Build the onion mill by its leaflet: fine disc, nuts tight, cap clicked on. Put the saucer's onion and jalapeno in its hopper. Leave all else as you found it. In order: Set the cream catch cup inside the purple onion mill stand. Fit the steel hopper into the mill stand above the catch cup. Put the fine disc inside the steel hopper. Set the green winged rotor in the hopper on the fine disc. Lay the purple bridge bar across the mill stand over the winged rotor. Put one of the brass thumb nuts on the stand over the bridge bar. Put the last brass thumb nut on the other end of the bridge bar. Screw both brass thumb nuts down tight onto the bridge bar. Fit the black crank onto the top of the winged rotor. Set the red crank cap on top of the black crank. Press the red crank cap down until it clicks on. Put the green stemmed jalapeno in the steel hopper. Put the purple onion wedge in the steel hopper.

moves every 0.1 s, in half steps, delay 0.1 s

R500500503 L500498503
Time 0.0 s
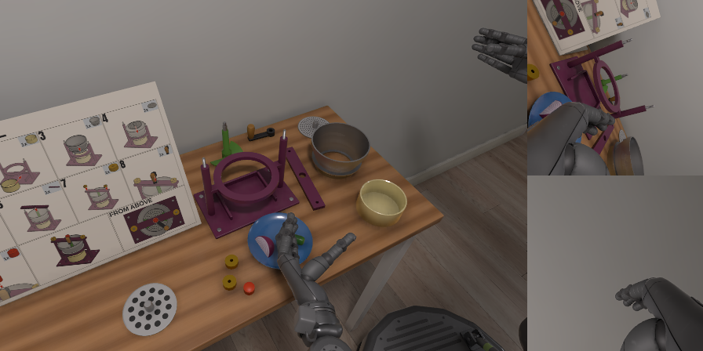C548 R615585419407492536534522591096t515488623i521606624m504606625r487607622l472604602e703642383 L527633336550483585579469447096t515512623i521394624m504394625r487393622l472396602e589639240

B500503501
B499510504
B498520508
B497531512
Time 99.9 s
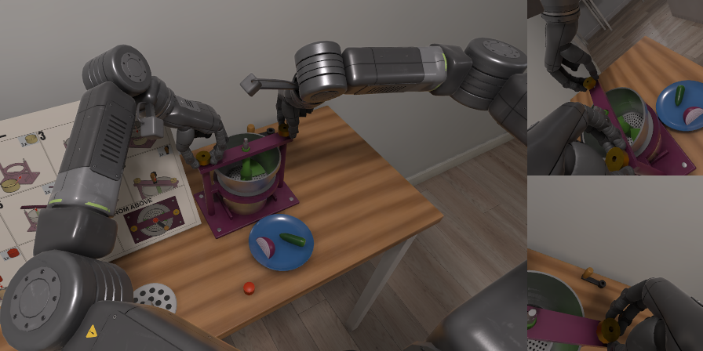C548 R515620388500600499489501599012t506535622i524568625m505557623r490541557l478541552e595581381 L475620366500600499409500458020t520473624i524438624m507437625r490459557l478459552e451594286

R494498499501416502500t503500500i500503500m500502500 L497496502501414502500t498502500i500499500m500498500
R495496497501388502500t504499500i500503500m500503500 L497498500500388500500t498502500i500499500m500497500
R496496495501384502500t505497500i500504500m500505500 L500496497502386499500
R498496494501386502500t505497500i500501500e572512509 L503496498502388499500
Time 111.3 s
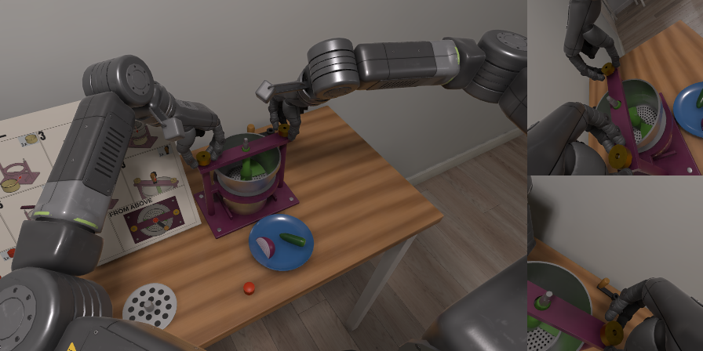C548 R514620388500600499451501587024t509528624i524568626m506565624r489543556l478542551e604578383 L474620367499600499432499427025t516474624i524434625m506434625r490458556l478458551e447592278

R504498502501394502500e556506506 L504498499500394497500
R501496502501398502500 L503498500502396499500e499496498
R502498499500398503500 L503496500500396500500
R503498495498398501500i501495499 L504498499500398500500t501499499
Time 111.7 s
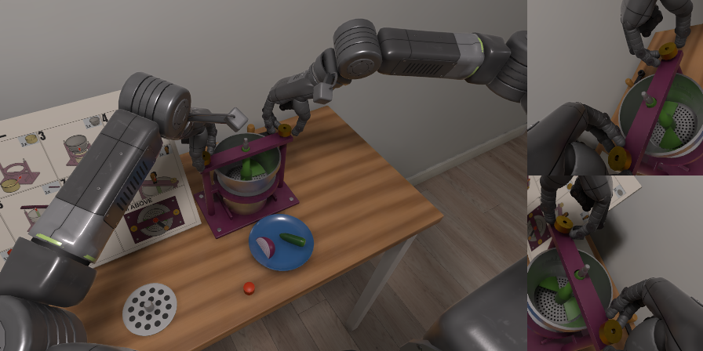C548 R514620389501600500406500535027t510527624i524573626m506566625r489543556l478542551e615579385 L474620367500600500496500400027t516475624i524434625m506432625r490458556l478458551e445590271

R503498490497394500500i501493499 L504496499500396500500t501498499
R502498483499390498500i503490498 L503496498500392500500
R504498476497394500500t505502501i503492499m500498501r501497510l501497509 L503494495498400501500t500499500i499501501m500503500r500502510l501503509
R506498469496428498500t505503501i504487499m500497501 L503494495498436501500t500497500i499499501m500501500
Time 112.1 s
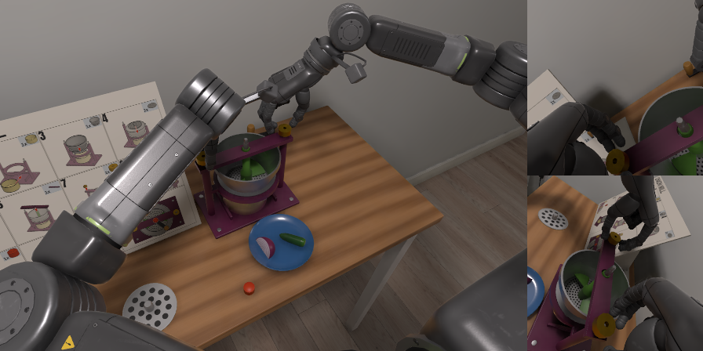C548 R513620392499600501404500471029t510527624i519577626m506566625r489543556l478542551e611584384 L474620367501600500560500420028t516477624i524434625m506432625r490458556l478458551e448590281

R511498466495474497500t504502500i506497499m501500500l500499506 L505494493500482503500t500491499i499501500m500503499r500500506l501501505
R515498465496530495500t502508498i506494499m501497499r500500501l500501500e527496504 L505494491498540501500t501485497i499505498m500505498r500499498l500499498e486496473
R517498466496572495500t502514496i506491498m500494498r500500497l501500497e552486507 L505494491498582501500t501481496i499506498m500506498r500500497l501500497e472498443
R513498469495592497500t502515495i506488498m500492497l501500497e552476507 L499494493500600500500t501484496r500500497l501500498e471500431
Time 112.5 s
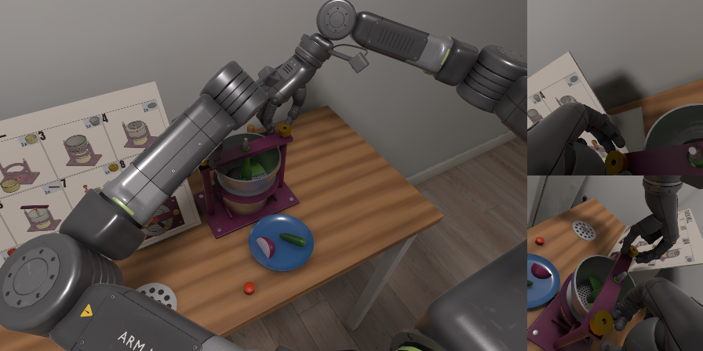C548 R512620392498600502411499455023t515531624i517575626m506564625r490540565l478539559e608585384 L474620368500600500573500432024t515475624i523436625m506436624r490460564l479460558e450590285

R507498474495594497500r500500497 L498496497500602500500t499485496i500505499m500507498r500500497l501500498
R504500479494592499500t504509497m500498499r500500497l500500498e511482501 L496496498500600500500m500509497l500500498e484500454
R499500483497596500500l500500498e492486499 L497496500500602500500i500506499m500510497r500500497l500500498
R497498487497598500500t506510497m500498500r500500497l500501498e470486498 L496496501502602499500t498485496l500500498
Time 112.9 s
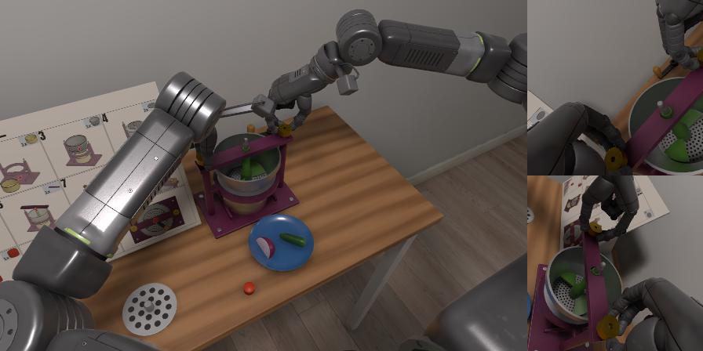C548 R515620389500600501401500517011t510537622i523570625m506557622r491540561l479539556e617580385 L475620367499600499517499401019t517471624i523439624m506436625r490460560l479460555e445590273

R494498487499602498500l500501498e451480496 L496496501500606497500i499504499r500499497l500499498
R494498489500608500500t507511497m500498500r499501497l500501498e433482492 L494496499500608497500
R491498492500614500500e415482486 L496496501502614499500t498485496i499502499m499507497l500499499
R491498495501620502500t508509498i499495499l500501498e397486477 L494496502502620499500t497486496i500502499m499506497r499499499l500499499
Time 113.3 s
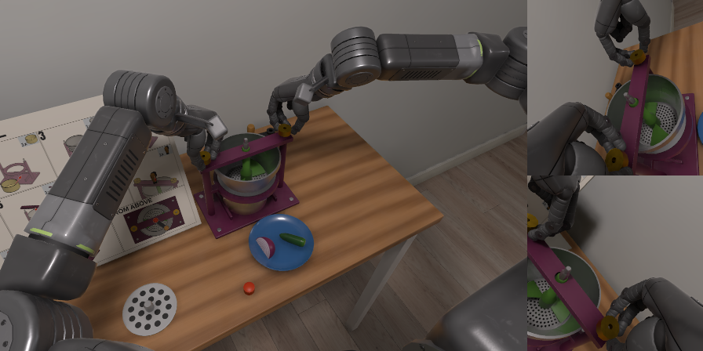C548 R515620389500600500433501574010t509537622i524569625m505556623r490540558l479540553e610577384 L475620366499600499451499413019t517473624i523440624m507437625r490459557l479460552e446591274

R491498495503604500500t505505499i500498500m501500500l500500499e406490475 L495496504502604499500t498492498i500502499m500504498r500499500
R490498497503562500500t501501499i500501500m500501500r500500501l500500501 L497496505502562496500t499500500i500501500m501501500r500500501l500501500
R492498499503500500500t501500499i500502500 L498496504500502497500t499501500i499500500m500499500r500501500l500501501
R492498499501438502500t502500500i500503500m500502500 L497496502500438500500t498502500i499499500m500498500
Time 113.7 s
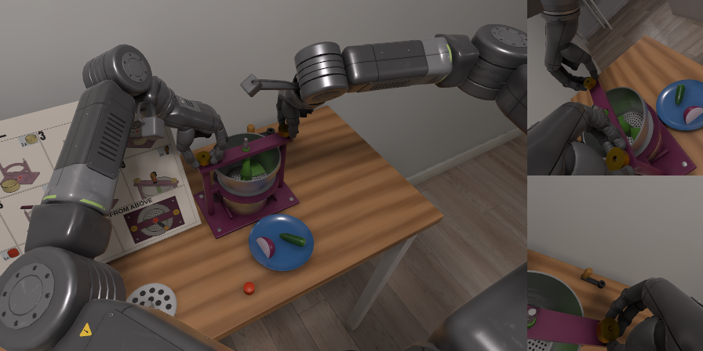C548 R515620388500600499489501599012t507535622i524568625m506556622r490541557l478541552e595575380 L475620366500600500409499458020t520473625i524438624m507437625r490458557l478459552e451591286

R493498498501398502500t503500500i500504500m500503500 L498498501500398500500t498502500i500499500m500498500
R495496497501384502500t504499500i500504500m500504501e586512518 L499496498502384499500t498502500i500499500m500497500
R496496495501386502500t505498500i500502500m500504501 L500496497502388499500t498502499
R498496494501390502500i500499500m500504501e562504507 L502496496502392499500i500499499
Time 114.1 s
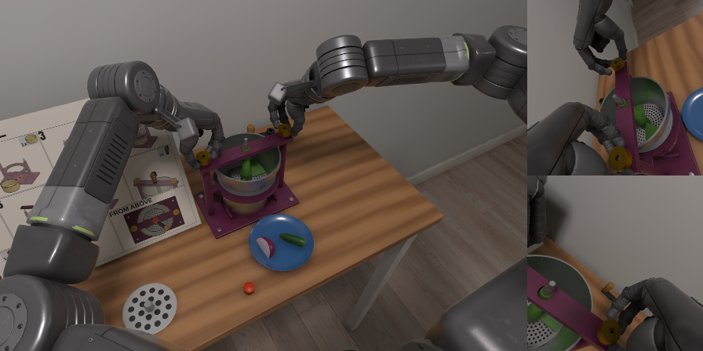C548 R515620389500600499449501586016t505533622i523571625m505558622r490541558l478541553e607577384 L474620367499600499435499424025t518476625i523436625m507435625r490459557l478460552e446591275

R498498494500394503500t505499501i500497500 L503498498502394499500
R500496497501398502500t504501501i500496500 L502496499502396499500t500499500i500498500m500499500r500500502l501500502
R500498497500402500500i500496500 L500498500500400500500t499499501i500498501r500500504
R500498497500400500500t503502500 L500496500500400500500i500498501m500499500r500501504
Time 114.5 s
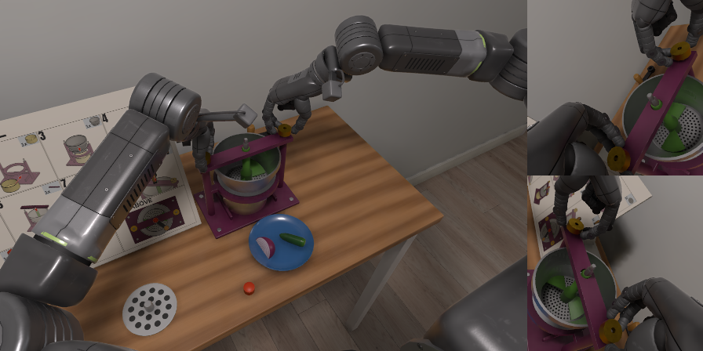C548 R514620388500600500403500524021t509530623i523570625m505563623r490541558l478541553e616579385 L474620367500600500508500400028t517477624i523435624m507433625r490459557l478460553e445588272

R501498494500396500500m501499500 L502498499500396500500t499499500i500498500r500500505l500500502
R501498494498392501500t507498501i500501500m502504502r500499504l501498504 L502496499500394500500t499498500i500500501r500500506l500501505
R502498493498420501500t506504500i500498500m501501501r500500507l501498506 L503496498500420500500t499494500i500503501m500504501
Rt504511498i499494499m500496499r500501503l501499502 L503496498498460501500i500504500
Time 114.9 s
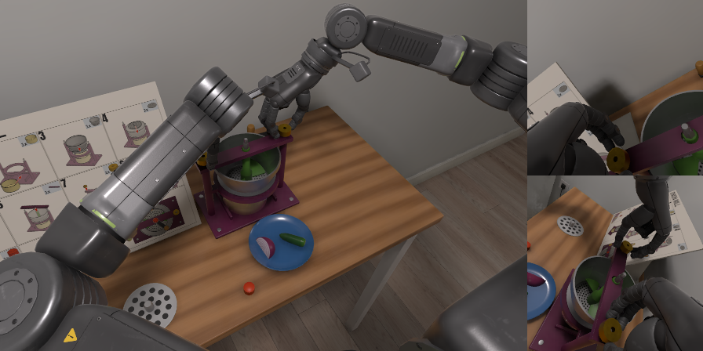C548 R514620389500600500409500459021t512530623i524569625m506564624r490540559l478540554e609584384 L474620367501600500568500427029t516476624i523432625m507432625r490460564l478460556e449588283

R503498495502518499500t503516495i499492498m500493497r500501498l500501498 L502498499498518501500t500498499i500502499m500502500
R503498495502568499500l501501497 L502498499498570501500t501494498i500502499m500500499r500500499
R503498495502598499500t503515496m500493498r500500497l501501498 L500498497500598500500t501488497i500505499m499503498r500500497l501500498
R503498495500606500500i499493498r500501497l500501498 L499498496500604500500t501482495i499508498m499506497
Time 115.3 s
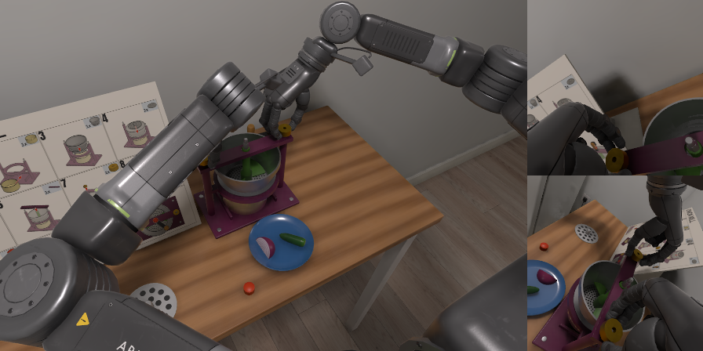C548 R514620388500600500409500459019t514531623i523567625m506564624r490541561l479540555e609585384 L475620367500600500567500426023t515474624i523436625m507435625r490460566l478461559e449588283

R502498496500606500500l500500498 L499498498502604499500i499506498r500500497l501500497e479498445
R500500497500604500500m500492497r500501497l500500498e508478501 L497498500502602499500t500484495i499506498m500507497r500500497
R500498497501604502500 L496496501502604499500m500507498r500500497l500500498
R500498497501604502500 L496496501502604499500m500506498r500500497l500500498
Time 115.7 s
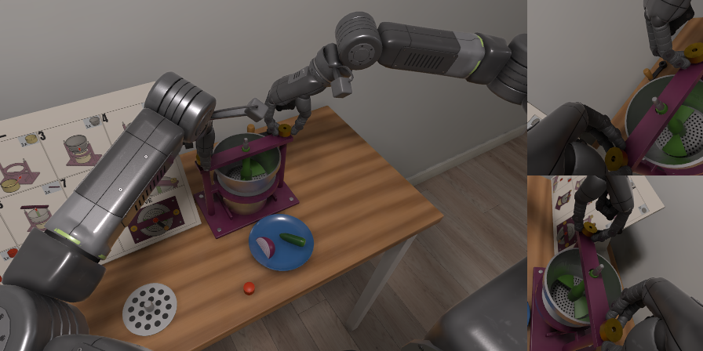C548 R514620388501600500403501526019t513531624i523567625m506565625r490542558l479540553e615580385 L475620366500600499506499400019t517471624i523438624m506436624r490460562l479461556e445588272

R499498498501608502500r499501499l500501499 L497496502502608499500t498484495r500500497l500499498
R499498498500614500500e424480489 L497496502502612499500
R498498501502620499500 L497496502502618499500t497484495r500499498l500499498
R498498501503616500500 L498496504503614498500
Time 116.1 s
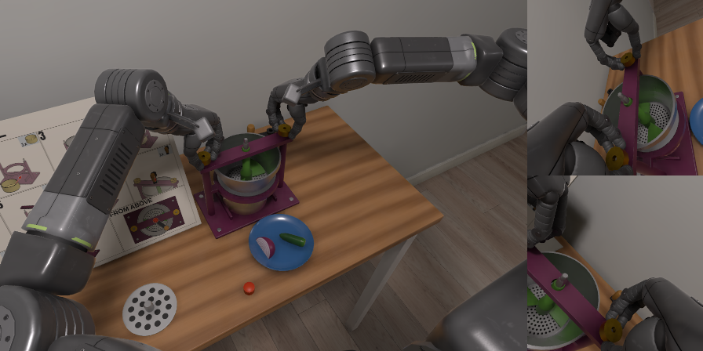C548 R514620388500600499442501581019t514531624i523567625m506564625r490543556l478541551e607577383 L475620366499600499440498420019t518471624i524438625m506436624r490460559l479460553e446590276

R498498501503578500500 L499496506503578498500e527490560
R500498503503538500500 Lt496485496i499507498r499499499l500499499
hold
hold
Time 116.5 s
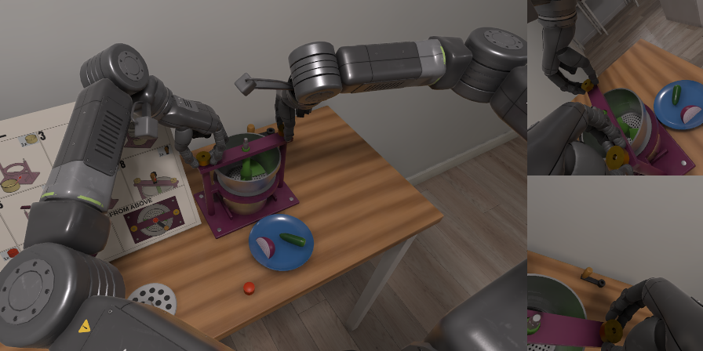C548 R514620387500600499491501600019t513530624i523566625m506564624r489543556l478542551e594576380 L474620366500600500408500461019t519470624i524437625m506436624r490459557l478459552e451590286

L501498502500500500500t494485495r500499499
hold
L501498502
Rt504516495m499494498
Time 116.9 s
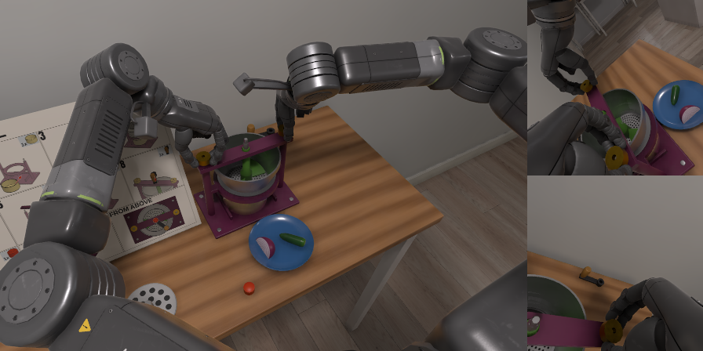C548 R514620387501600499492501600019t513531624i523566625m506564624r489543556l478542551e593576380 L474620366500600500408500461019t517470624i524438625m506435625r490458556l478458551e451590286

hold
R501498504502500503500t502509498i500497500m500497499 Lt498492498i499504499m500504499
R501498504502498503500t500501500i500499500m501500500 L501496507500498500500t500499500i500501500m500501500
R501498504501476502500t500499500i500501500m501501500 L501496507500476500500t500501500i500499500m500499500
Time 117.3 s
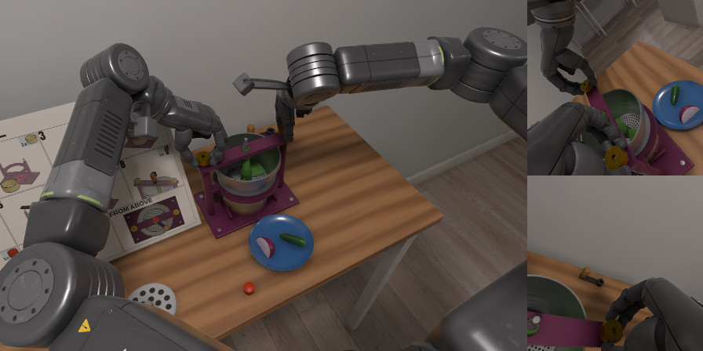C548 R514620387500600499492501600019t513530624i523566625m506564625r489543556l478542551e593576380 L474620366500600500408500461019t516470624i524438625m506435625r490458556l478458551e451590286

R502498503500434500500t500499500i500502500m500502500 L501496507501432502500t500501500i500498500m500498500
R501498502501398502500t501499500i500503500m500502500e587506523 L501498504501396502500t498501500i500498500m500497500
R504498499501388502500i500501500m500502500 L504496499502388499500t499501500m500498500
R506496501502390503500i500499500 L506496498502390499500t499501499m500500499
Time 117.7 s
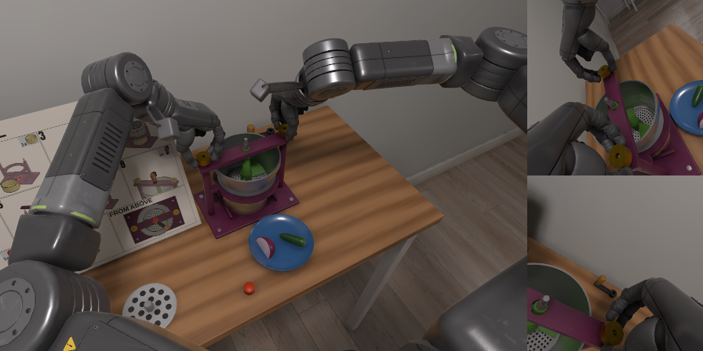C548 R513620388501600499457501590025t513527625i523568625m506566625r489543556l478542551e602577383 L474620367499600499428499431025t517473624i525434625m506433625r490458556l478458551e447590279

R506496501501394502500t499501499i500497500e563508509 L506496498502394499500
R504496502500396503500t500499500i500498500r500499501l500499501 L504498499500396500500m500501500
R503496500500398503500t500498500m500501500r500499502 L503498500500400500500
R502496496500400503500l500500501 L503496500500400500500t501498500
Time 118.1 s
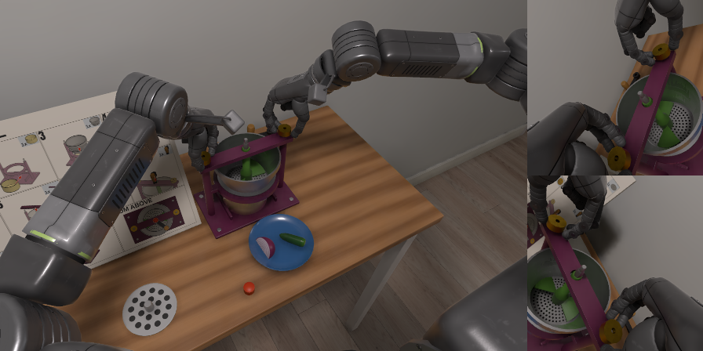C548 R514620388501600500413501549026t513527624i523570626m506567625r489543556l478542551e614579385 L474620367500600500481500402027t516475624i525434625m506433624r490458556l478458551e444588271

R501498489500398503500i501493498r500500502l501500502 L502496499502400499500
R500498484498394501500i501491498 L503496498500396500500
R501496479497388500500t502500500i504494498r500499503l501499503 L502496496500392500500t500499500i499500500m500499501r500501502l500501502
R504496473497410500500t502505500i505492499m500496500r500499507l501498506 L503494495500414503500t499500500i499503500m500504501r500502510l501503508
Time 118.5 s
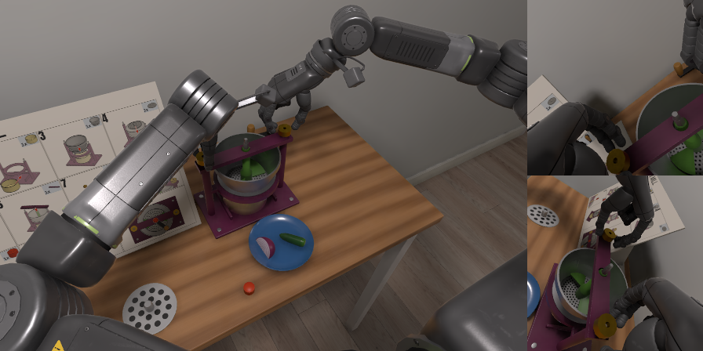C548 R514620391499600502402500479030t513525624i519574626m506568625r490542559l478541553e613584384 L474620367501600500552500415028t515476624i525434625m506433625r490458556l478458551e447587278

R508496468496448498500i506489500 L502496493t500499500i499500500m500499500
R514496463496504495500 L504494492498514501500t501493499i500502499m500501499r500500505
R517496463496554495500t500503499i506500499 L505494491500564500500t502486498i499504499m500503498r500499498l500499499
R517498466495586497500t501509498i506496498m500496499r500500498l500501498 L504496492500594500500t502481495i499507498m500507497r500500497l501500497e471506431
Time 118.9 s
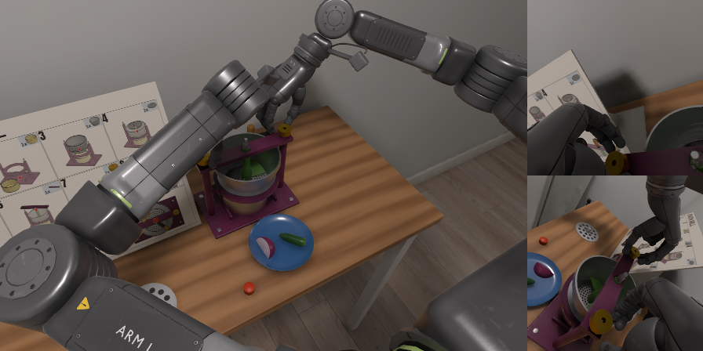C548 R512620392498600502413499450022t515530624i517570626m506564625r490541566l479539559e606585384 L474620368500600500577500436028t515478624i523436625m506433625r490460565l479461559e450587285

R512498470494596499500t501515496i505492498m500493498r500500497l501500497 L501496494500604500500t500483496m500505498r500500497l501500497e476502437
R503498475494596499500t501514496i505488498m500492498r500500497l501500497 L498496497500604500500t499485496i500506499m500506499r500500497l501500498
R499498480494598499500r500500497l501501497e498484501 L497496500500604500500m500507498l500500498e488498463
R496498485497600500500m500498499r500500497l501500498 L496496501502606499500i499507498m500508497r500500497l500500498
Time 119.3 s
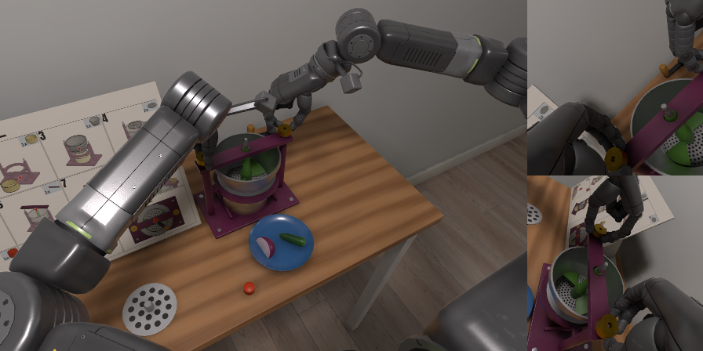C548 R515620390500600502400499510015t512536623i521575626m506558623r490541563l479539557e616581384 L475620366500600499524499403019t517471624i523439624m506435624r490460562l479461556e445587273

R496498488498602501500i500489498r500500497l500500498 L496496501502606499500t499485496m499509497l500500498
R494498489498604501500t506509497i500494498r500501497l500500498 L496496501502606499500r500499497l500499498
R494498492500608500500t507507498i500497499m500499500l500501498 L494496502502608499500
R492496493500616500500t507506498i500499499m501500500r500501497l500501498e403480481 L494496502500616497500
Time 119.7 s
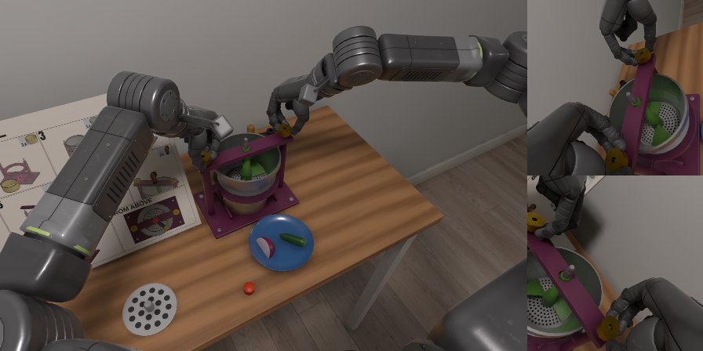C548 R515620389500600500428500569012t510536623i523569625m506558623r490541559l479539554e611579384 L475620366499600499457499410018t518472624i523440624m506437624r490459558l479460553e445588272

R492496496503614500500t506505499i500499500r500500498e398484474 L495496504500616497500t498488497i499504499m500505499l500499499
R490496497503580500500t502502500i500499500m500500499r500500501l500500501e427490479 L495496504502580496500t498496499i500502499m500502499l501500500
R492496499503528500500t500501500i500501500m499500500e470496491 L498496504502530499500t499501500i500501500m500499500r500500501l500501501
R493496501501460502500t502500500i500502500m499501500 L498496504502460499500t498502500i500499500m500498500l500501501
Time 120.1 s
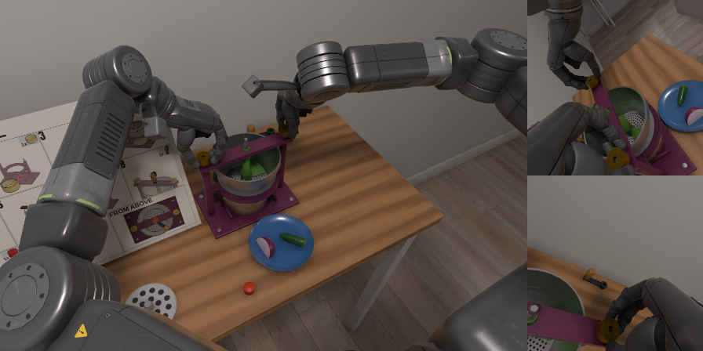C548 R515620388501600499487501599014t508534623i524568625m506558623r490541557l478540552e595577381 L475620366500600499410499457019t520472624i524439625m506437625r490459557l479459552e450589285

R494496499501410502500t503500500i500503500m500502500l500499500 L498496504501410502500t497502500m500498500
R498496497500390503500t504499500i500503500m500503500e590510520 L498496501502388499500t498502500i499499500m500497500e466490422
R499496496500388503500m500503500 L500496497502388499500t498502500i499500499
R499496496502392503500t504500499i500500501m501503500e569506509 L502496496502394499500m500499500
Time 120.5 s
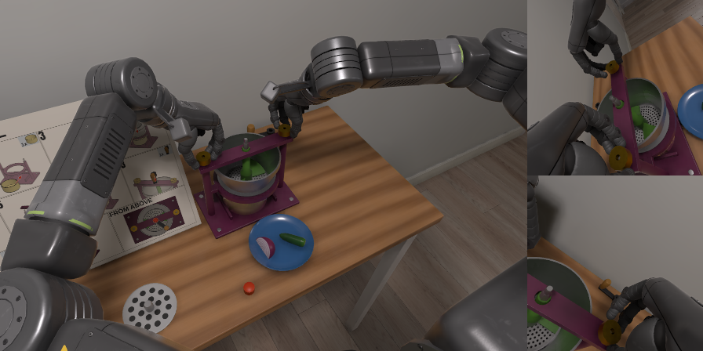C548 R514620388501600499447501585019t506531623i524571625m505560623r490541559l478539553e605578383 L474620367499600499436499423025t519476625i524436625m506434625r490459558l478460553e446589276

R500498497501394502500i500498500m501502500 L503496498502396499500i500500499e495492484
R500496497501398502500t503501500i500496500 L503496498502398499500t500499500
R500498497498398501500t503501500 L502498499500396500500t499499500i500497501m500499500r500500502l500500502
R501498494498398501500i501493499m500499500 L500498500500396500500i500496501
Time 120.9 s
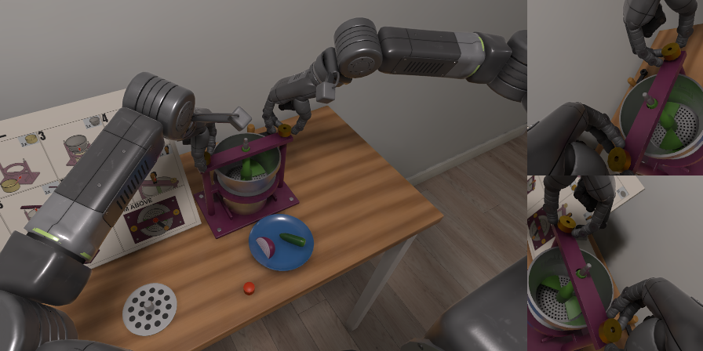C548 R514620389501600500405501532023t510530622i523573626m506564623r490541559l478539553e615579385 L474620367500600500499500400026t518476624i523436624m506433625r490459558l478460553e444586271

R501498489498394501500t501502500i501491498 L502496499500396500500
R503498482500388500500t499501500i503489498 L502496496500392500500i500499500r500500502l500500502
R504498476497400500500t504499502i504493499m501500502r500499507l501500507 L503494495501406502500t499498500i500504501m501503501r500501506l501501505
R508498471496436498500i505488500 L503494495501444502500
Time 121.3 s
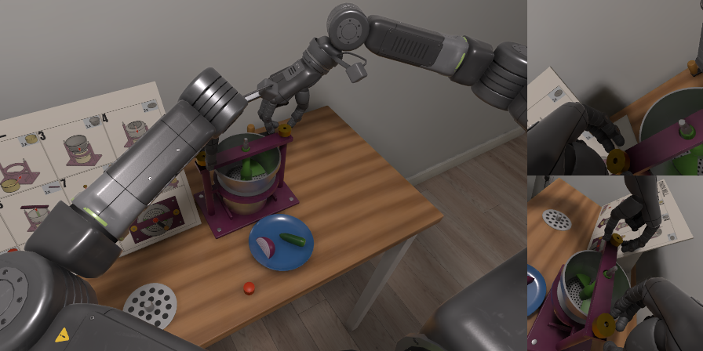C548 R513620392499600502405500468022t511532623i518575626m506563623r490541559l478539553e610585384 L474620367501600500563499422030t516477625i523432625m506432625r490459561l478460555e448586281

R513498464495484497500t503500500i506498499m501502501l501500504 L505494493498494501500i500501500m500501500e503494508
R517498463496540495500t502509498i506495499m500498500r500500499l500500499 L504494492498550501500t501492499i500500499m500500499r499500500l500499500e483496465
R518498465496578495500t502515496i506492498m500494498r500500497l501500497 L504494492500588500500t501486497i500503498m500502498r500500497l500499498e472502436
R513498469495594497500t501515496i506490498m499493498r500500497 L502496493500602500500t501481495i499506498m500505498r500500497l501500497e473508434
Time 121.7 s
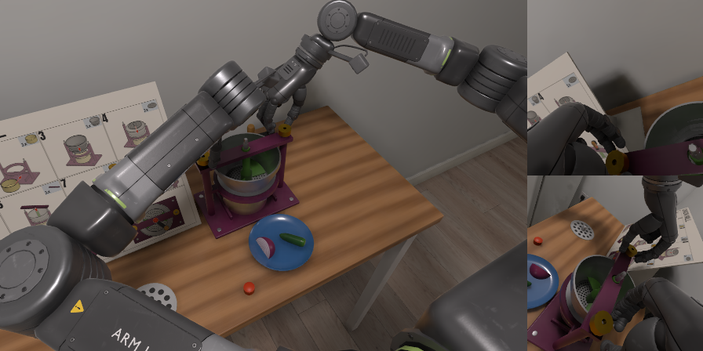C548 R512620392498600502410499457020t515533623i517573625m506562624r490540565l479539559e608585384 L474620368500600500571500430027t516477625i523435625m506435625r490460566l479461559e449585283

R507498474495598497500m500495498r500500497l501501497 L499496496500606500500t500483495m500505498r500500497l501500497
R501498479496598498500i503486497r500500497e504488502 L497496500502604499500t499485496i499506499m500507498r500500497e486500457
R499498483497600500500l500500498e482490499 L496496501502604499500m499508498r500500497l500500498
R496498488498604501500i500493499r500500497l500500498e465488497 L496496501502606499500r500500497l500500498
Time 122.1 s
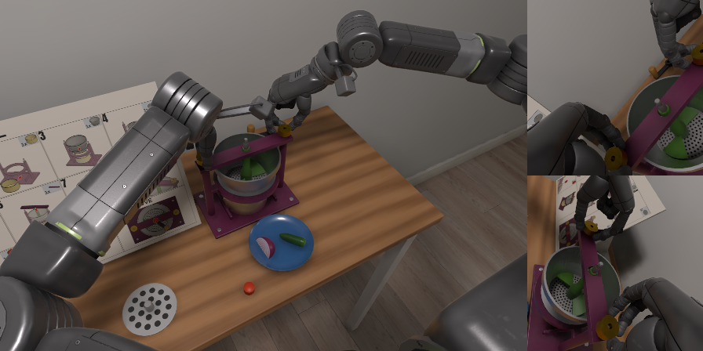C548 R515620389500600501402500521010t509538622i523570625m505556622r490540561l479540555e616581384 L475620366499600499512499401019t517471624i523438624m506435624r490460562l479461556e445586272

R494498489498604501500t507507498i500495499m501500500l500500498 L496496501502606499500t499484495r500500497l500500498
R493498491500606500500t507505499i500497500m501501501r500501498l500501498 L496496501502608496500r500499497l500499498
R491498492500612500500t507503500i500499500m500503502r500501498 L495496504502612496500
R491498495500618500500t507501500i500501500m500504502l500501499e396486476 L495496504502620499500
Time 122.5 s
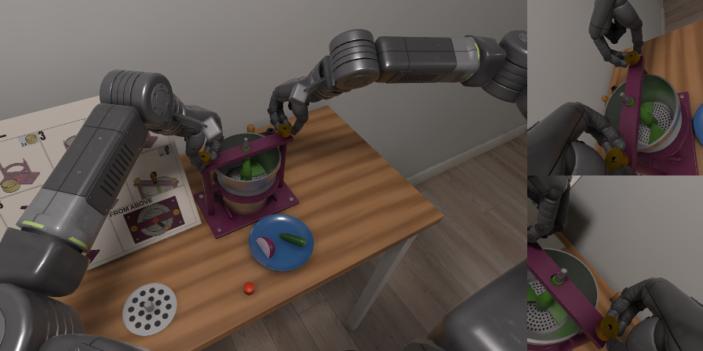C548 R515620389500600499437500578010t509537622i523568625m506556622r490541558l479540553e609579384 L475620366499600499446499416019t518471624i523439625m505437625r490460558l479460553e445587273

R491498495503594500500t507500500r499502499 L497496505503594498500t497484495r499499499l500499498
R493496498503552500500t507500500m501503501r499501501l500500501 L498494504503552498500
Rr500500502l500500502 Lt495485495r500499499l500499499
R493496501t507505499i500498500m500501500
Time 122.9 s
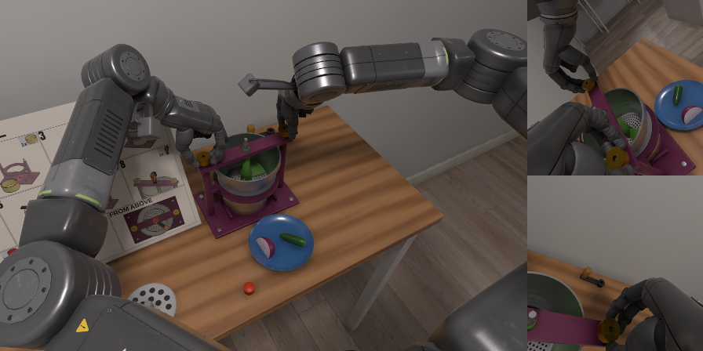C548 R515620388500600499491501600015t508534623i523569625m506559624r490542557l478541552e594577380 L475620366500600500408500460018t519471624i523438625m505437625r490459557l478459551e450588285

Rt508510498i500496499m500499499l501500500 Lt494486496r500498499
R500498500500500500500t508511497i500495499m500497499r500501498l500500498 L500498500500500500500
Rl500501498
Rt507511497
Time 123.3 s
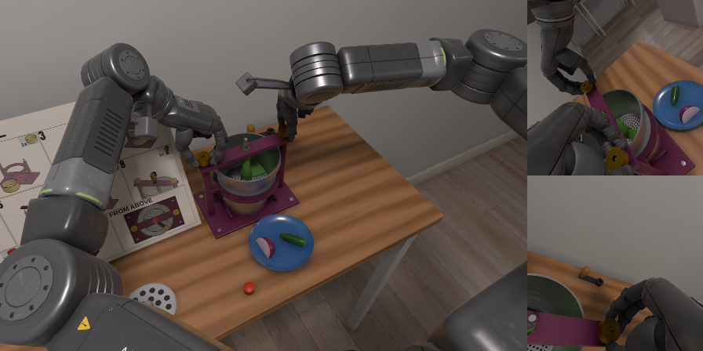C548 R515620388500600499492501600015t509534623i524567625m506560624r490542558l478541553e594577380 L475620366500600500408500462019t518471624i523438625m505436625r490457556l478458551e450588285

R498498501t505511497
hold
R500498500500500500500 L500498500500500500500
hold
hold
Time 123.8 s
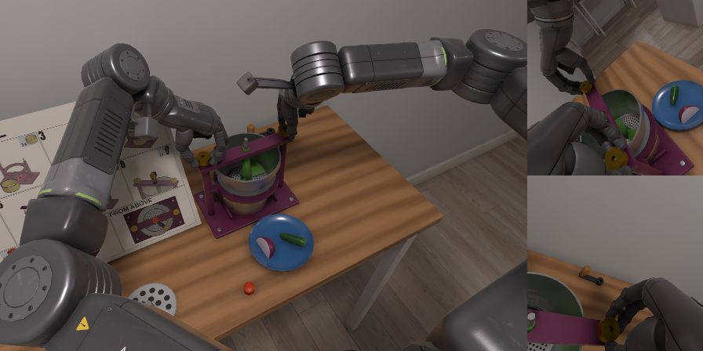C548 R515620387501600498491502600014t510534623i524567625m506559624r490543557l478542551e595577380 L475620365500600500408500462019t517471624i523438625m505436625r490457556l478458551e450588285

hold
R496498501504500502500t503506498i499498499m500498499 L499496506502498499500t497491498i500503499m500505498
R491496502505492503500t501501500i500499500m500499500 L499496508502488499500t499498500i500501500m500501500
R491498502504454502500t500499500i500501500m500501500 L499496508500450500500t500501500i500499500m500499500
R494498502501412502500i500502500m500502500 L498496507501408502500i500498500m500498500
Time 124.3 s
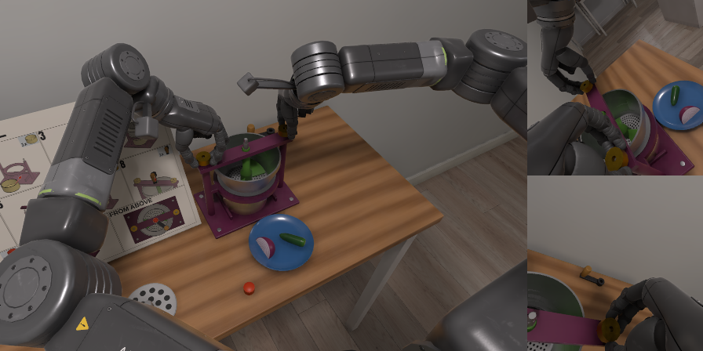C548 R515620388500600499489501599015t509533623i524568624m506559624r490543557l478542551e595577381 L475620366500600499409500460020t517472625i523438625m506436625r490457556l478458551e450588285

R497498500501388502500t502499500i500503500m500502500e587508520 L498496504501386502500t499501499i499498500m500497500
R500496497502388503500t503499500i500503500m500503500 L502496499502388499500t499501499i499498500m500497500
R500496497502394503500t503499500e569506509 L503496498502394499500
R500498497501396502500t503499500i500499500m501502500 L503498498502396499500
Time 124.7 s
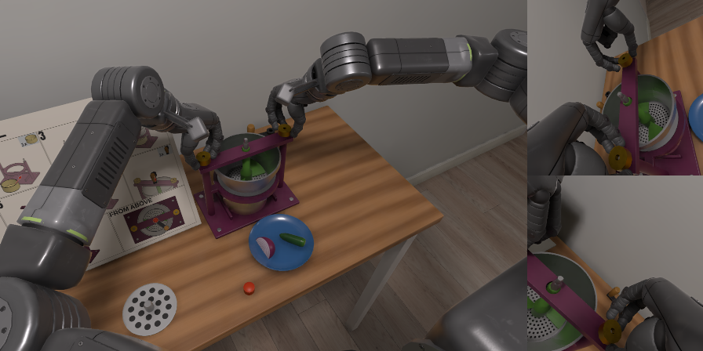C548 R514620388501600499433501574021t508530623i524570625m506562624r490543557l478542551e609578384 L474620367499600499451499413026t516475624i523435625m506433625r490457556l478458551e445587273

R500496497501396502500i500497500e531508503 L503496500502396499500
R502498499498398501500i500496500 L502496499502398499500
R502496499498398501500i500497500 L503496500500396500500
R502496499500394500500t501501500m500499499 L503496500500394500500
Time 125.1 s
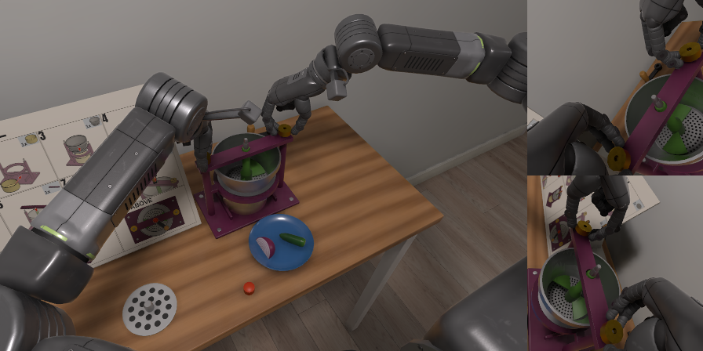C548 R514620388501600500401501516023t510529623i524568625m506565625r490543557l478542551e615580385 L474620366500600500516500401027t516475624i523434625m506432625r490457556l478458551e444585272

R503498498501392502500 L503498500500392500500i501498500r500501502l500501501
R503498498500404503500t505497501i500498501m500501501r500498510l501497508 L502498499500406500500t499501500i501502500m501504500r500503510l501503509
R502498496500442503500t505502500i499500500m500499500r500498509 L502498499498442501500i501503500
R503498495500494500500t504510498i499497499m500496499r500499504l501499504 L502498499498494501500m500504500
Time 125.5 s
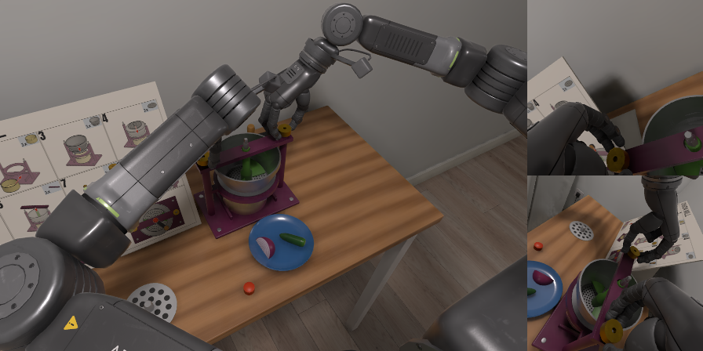C548 R514620388500600500413500451023t512528623i524567625m506566625r490541559l478541553e607585383 L474620367501600501574500433027t516476624i523434625m506433625r490459559l478460554e449584284

R505498496502552499500t502514497i499495499m500494498r500500497l500500498e539488507 L500498497498550501500t500496500i500501500m500500499l500499501
R503498498502588499500t501510497i500496499r500500497l501500497 L502498496500588500500t500489499i499503499m500503499r500500498l500499498
R503498498501604502500t502511497i500495499r500500497l501500498 L502498496500604500500t501483496i499506498m500505498r500500497l501500497
R502498496501602502500t502512496i499494498m499493497r500500497l501501498 L500498497500602500500t500484496m500506498r500500497l501500497e478502441
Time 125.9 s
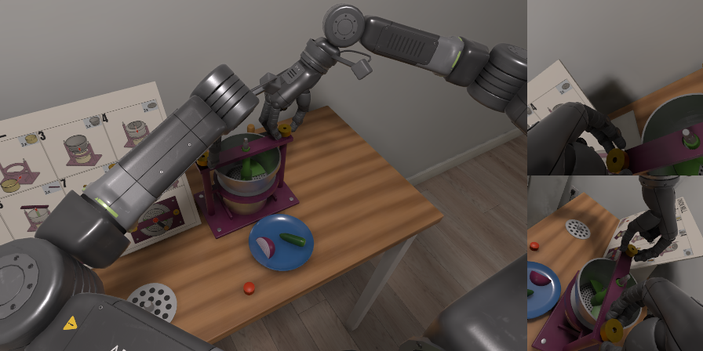C548 R514620388501600500405500469021t514530623i523567625m507566625r490540562l479539556e611584384 L474620367500600500559500420022t516474624i523437625m506436624r490460565l479461559e448584280

R502498499500600500500t502513496l500500498 L500498500500600500500t500485496i499507498m500509497r500500497e484494454
R502498499500602500500r500500497l500500498e494478499 L498498501502600499500r500500497l500500498
R502498499501604502500t502514497i499493499m500492498l500500498 L498498501502602499500r500500497l500500498
R500498500501604502500 L497498500502604499500r500500497l500499498
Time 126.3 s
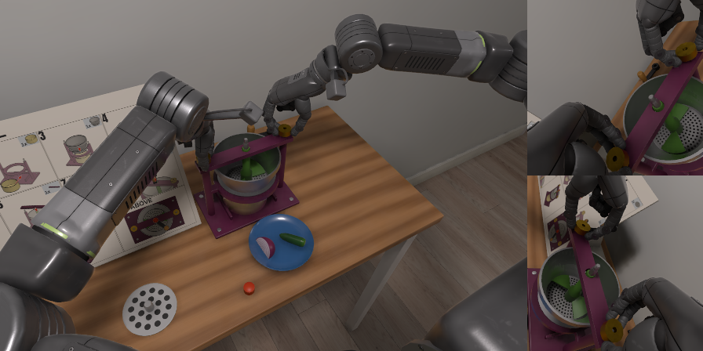C548 R514620388501600499406501534020t514531623i523567625m506565624r491540559l479539554e615579384 L475620366500600499497499400020t517472624i523438625m507436624r490460561l479461556e444584271

R500498500501604502500t502513496r499501499l500501499 L498498501502606499500
R500498500500610500500e420482487 L498498501502610499500t498484495m499507497r500499498l500499498
R500498500500618500500 L498498501502620499500
R501498502502598499500t500508498i500497499m500497499 L500496503502600499500t499492498i499503499m500504499
